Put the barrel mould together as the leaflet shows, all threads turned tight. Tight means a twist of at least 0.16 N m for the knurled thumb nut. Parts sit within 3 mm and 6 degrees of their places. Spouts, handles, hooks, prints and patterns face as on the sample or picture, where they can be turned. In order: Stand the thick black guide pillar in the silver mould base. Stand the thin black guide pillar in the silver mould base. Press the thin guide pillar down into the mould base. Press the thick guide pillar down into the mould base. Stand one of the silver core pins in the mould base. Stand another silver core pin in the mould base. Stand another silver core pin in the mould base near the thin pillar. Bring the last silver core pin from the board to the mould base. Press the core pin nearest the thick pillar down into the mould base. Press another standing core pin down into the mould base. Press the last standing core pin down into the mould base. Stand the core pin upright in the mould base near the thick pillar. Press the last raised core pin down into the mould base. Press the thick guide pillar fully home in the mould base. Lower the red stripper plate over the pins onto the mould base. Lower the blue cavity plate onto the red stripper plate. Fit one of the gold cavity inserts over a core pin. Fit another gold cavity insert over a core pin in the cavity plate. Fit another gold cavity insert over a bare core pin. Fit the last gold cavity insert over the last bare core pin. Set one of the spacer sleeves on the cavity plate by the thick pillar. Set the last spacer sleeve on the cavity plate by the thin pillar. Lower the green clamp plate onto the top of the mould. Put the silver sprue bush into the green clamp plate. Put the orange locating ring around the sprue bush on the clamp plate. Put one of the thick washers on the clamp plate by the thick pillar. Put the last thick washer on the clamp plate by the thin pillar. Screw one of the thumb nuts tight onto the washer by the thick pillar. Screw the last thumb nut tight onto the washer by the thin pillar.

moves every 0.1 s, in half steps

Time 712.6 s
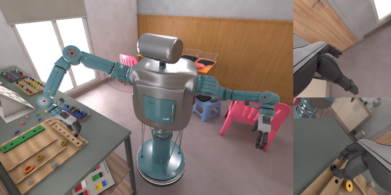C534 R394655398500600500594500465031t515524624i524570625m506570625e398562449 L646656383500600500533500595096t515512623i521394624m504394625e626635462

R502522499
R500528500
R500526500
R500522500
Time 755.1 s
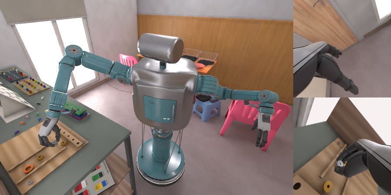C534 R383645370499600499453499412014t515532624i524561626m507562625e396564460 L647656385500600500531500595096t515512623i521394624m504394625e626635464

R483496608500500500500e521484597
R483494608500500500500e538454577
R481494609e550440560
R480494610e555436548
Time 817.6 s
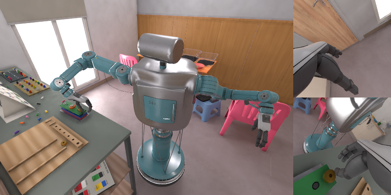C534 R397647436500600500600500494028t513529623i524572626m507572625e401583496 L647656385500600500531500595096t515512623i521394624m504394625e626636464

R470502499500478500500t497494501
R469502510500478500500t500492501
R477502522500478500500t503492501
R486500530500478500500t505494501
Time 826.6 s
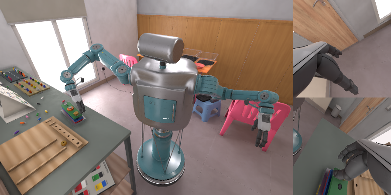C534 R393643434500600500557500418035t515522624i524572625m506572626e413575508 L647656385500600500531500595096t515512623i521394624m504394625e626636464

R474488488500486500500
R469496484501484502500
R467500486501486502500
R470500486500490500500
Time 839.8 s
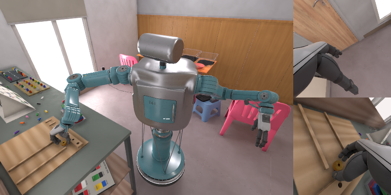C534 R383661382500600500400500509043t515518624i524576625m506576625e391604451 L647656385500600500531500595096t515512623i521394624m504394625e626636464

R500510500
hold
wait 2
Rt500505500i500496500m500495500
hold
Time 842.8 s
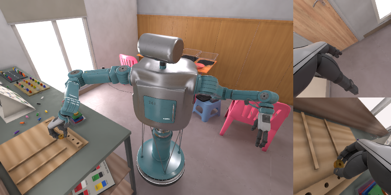C534 R382652386499600500400499497023t515527624i524566625m506565625e390600458 L647656385500600500531500595096t515512623i521394624m504394625e626636464

R478472555500462500500t501515496
R478482555500462500500
R479488556500462500500
R479492556499462498500
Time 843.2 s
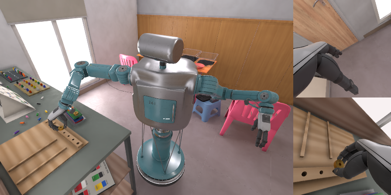C534 R376647399499600500406499466022t515528624i524565625m506565625e393594478 L647656385500600500531500595096t515512623i521394624m504394625e626636464

R479494554500462500500
R481494552500462500500e538478580
R481494552500462500500
R480494551500462500500
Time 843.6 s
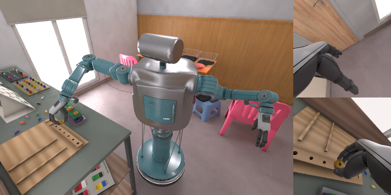C534 R372646410499600500419499441022t515528624i524565625m506565625e401588496 L647656385500600500531500595096t515512623i521394624m504394625e626636464

R480494551502462499500
R480494551502462499500
R481494549500462500500
R481494549500462500500e531494534
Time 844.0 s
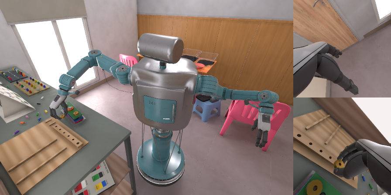C534 R369645420500600500436500423022t515528624i524565625m506565625e409584506 L647656385500600500531500595096t515512623i521394624m504394625e626636464

R480494551500460500500e526502528
R480494551500460500500e520512525
R480494551500462500500
R480494551500462500500
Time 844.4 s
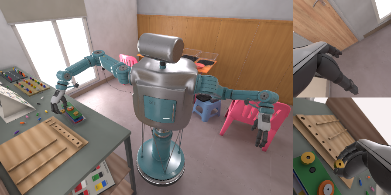C534 R364643432500600499463499407022t515528624i524565625m506565625e413586511 L647656385500600500531500595096t515512623i521394624m504394625e626635464

R483494551500460500500
R483494551500460500500
R479494554500460500500
R478494555501460502500
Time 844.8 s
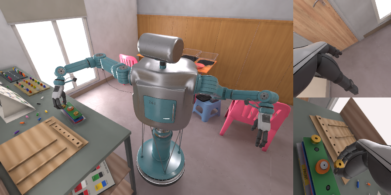C534 R359642443500600499491499400022t515528624i524565625m506565625e414591512 L647656385500600500531500595096t515512623i521394624m504394625e626636464

R478494558501462502500
R478496558500462500500
R476498562500462500500
R478502555501466502500
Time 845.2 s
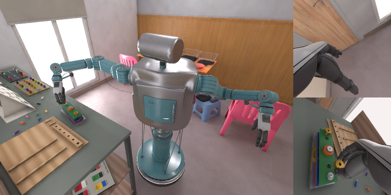C534 R355641454500600498516498401022t515528624i524565625m506565625e411594509 L647656385500600500531500595096t515512623i521394624m504394625e626636464

R483512545503472500500
R489514527503482500500
hold
R500500503500498500500
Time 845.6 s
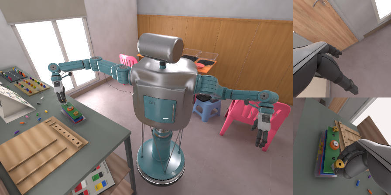C534 R353643461500600499529499404022t515528624i524565625m506565625e408595506 L647656385500600500531500595096t515512623i521394624m504394625e626636464

R501500502500500500500
R500500500
R499502498
R500504497500500503500
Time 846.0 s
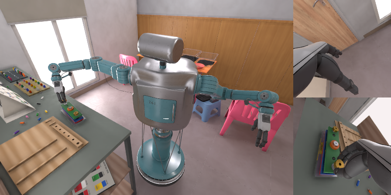C534 R353644460500600499529499404022t515528624i524565625m506565625e408595506 L647656385500600500531500595096t515512623i521394624m504394625e626635464

R500508497
R502510499
R500512497
R500514500
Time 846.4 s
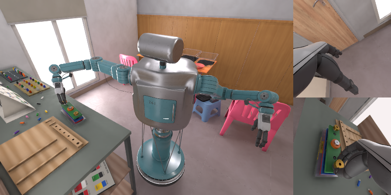C534 R353646460499600499530499404022t515528624i524565625m506565625e408595507 L647656385500600500531500595096t515512623i521394624m504394625e626636464

R500510500
R500504500
hold
hold
R500502500500514500500t501513497
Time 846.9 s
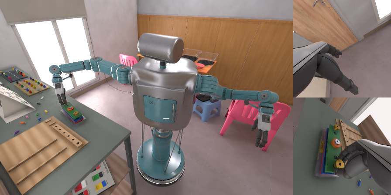C534 R353647460499600499529499404022t515528624i524565625m506565625e408596507 L647656385500600500531500595096t515512623i521394624m504394625e626636464

R500502500500532500500t501512497i500496499
R500502500500566500500m499493497
R500504500499596498500t501511497
R501502502499606498500i499497499m500494498
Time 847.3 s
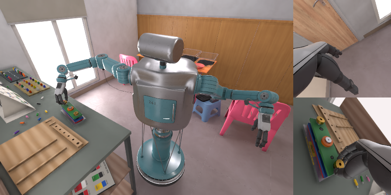C534 R353647460499600499476499403022t515528624i524565625m506564625e417593515 L647656385500600500531500595096t515512623i521394624m504394625e626636464

R500502503499602498500
R500502500497588500500t501512497i499495499m500493498e538424515
R500502500497570500500t501514496i499494499m499492497
R500502500497560500500t501515496m499491497
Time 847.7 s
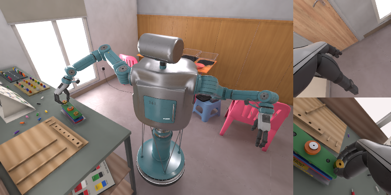C534 R353647460499600499426499433022t515528624i524565625m506564625e425578519 L647656385500600500531500595096t515512623i521394624m504394625e626636464

R500502500500558500500m500492497e498424473
R502502499500558500500t501514496
R502502499499558498500t500513497e494482487
R500502500497560500500t500512497i499495499m500493498
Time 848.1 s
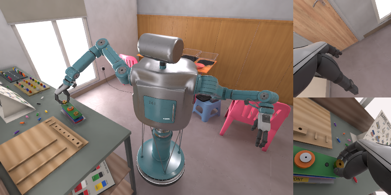C534 R353647460500600499405499470022t515528624i524565625m506565625e424567514 L647656385500600500531500595096t515512623i521394624m504394625e626636464

R500502500498562501500
R500500500500580500500t501511498i499496499
R500500500499600498500t501510498m500493498
R500500500499612498500t501509498m500494498
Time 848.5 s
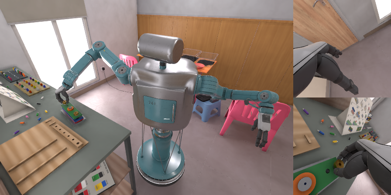C534 R353647460499600498405500532023t515527624i524565625m506564625e418571511 L647656385500600500531500595096t515512623i521394624m504394625e626636464

R500500500500608500500t501508498i500498499m500495498
R500500500502572499500t500507498m500496498e452528462
R500500500502530499500t500506499
R500500500500506500500t500507498
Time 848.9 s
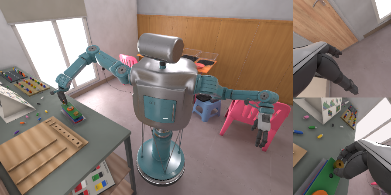C534 R353647460499600499427500569023t515527624i524565625m506564625e408576503 L647656385500600500531500595096t515512623i521394624m504394625e626635464

Rt501511497i499496499m500494498
R500500500500498500500
R493498501502492499500t500504500i500499500m500498500
R486498499503482497500t500499500i500501500m500501500
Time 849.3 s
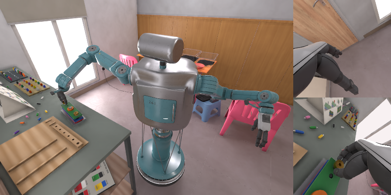C534 R352646460500600500424500566024t514525625i524565625m506564625e408576503 L647656385500600500531500595096t515512623i521394624m504394625e626636464

R477498498502472499500t500499500i500502500
R469498497500462500500t501499500i500503500m500503500
R465500498500458500500t501501499i500503500m500503500
R463500502501456502500t500501499i500505500m500506500
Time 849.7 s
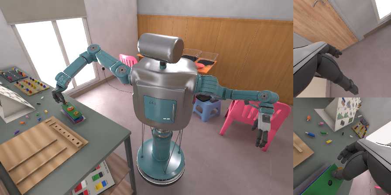C534 R346646459501600500410501543034t518518625i524568625m506567625e410575504 L647656385500600500531500595096t515512623i521394624m504394625e626636464

R468500511501456502500t498503499
R477500519500456500500t496504499m500504500
R493500526500458500500t494504499
R509500526500456500500t491502499
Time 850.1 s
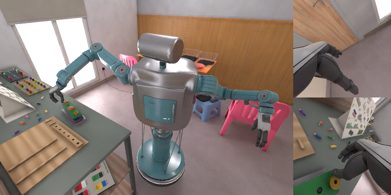C534 R343646462500600500401500513032t517525624i524572625m506572625e414573508 L647656385500600500531500595096t515512623i521394624m504394625e626636464

R522500513500456500500i500501501
R530500501500456500500t494495501e536494527
R534502487499456498500t497491502
R531502472497456500500t501488503
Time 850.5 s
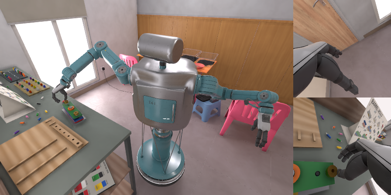C534 R348646463500600501402500482029t505528622i524573626m506572625e421571513 L647656385500600500531500595096t515512623i521394624m504394625e626636464

R524502460497456500500t506488503
R514502452497456500500t510490502
R498502454500456500500t514497501
R486502465500456500500t511500500
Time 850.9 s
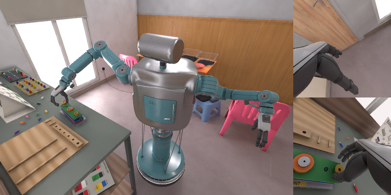C534 R350647454500600501413501452045t514512625i524573626m506572625e420571512 L647656385500600500531500595096t515512623i521394624m504394625e626636464

R478502479500458500500t508504500e480534498
R472502492500458500500t503509500
R474500509498458501500t498512500
R479500522498456501500t495515499
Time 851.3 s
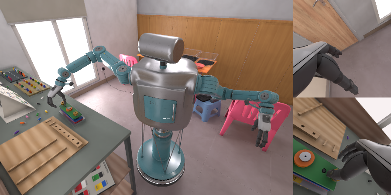C534 R346646452501600500428501430045t528512625i524573626m506572625e416579513 L648656385500600500531500595096t515512623i521394624m504394625e626635464

R496502527498456501500t493514499
R513502525498456501500t491511499
R525500518500456500500t490509499
R532502510500456500500t489506499
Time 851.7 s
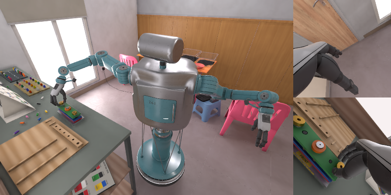C534 R348647457500600500454500411032t520525624i524573626m506572625e418588515 L647656385500600500531500595096t515512623i521394624m504394625e626636464

R529502513500456500500t493500500
R521500519500458500500t498495500
R512500514500472500500t501494501
hold
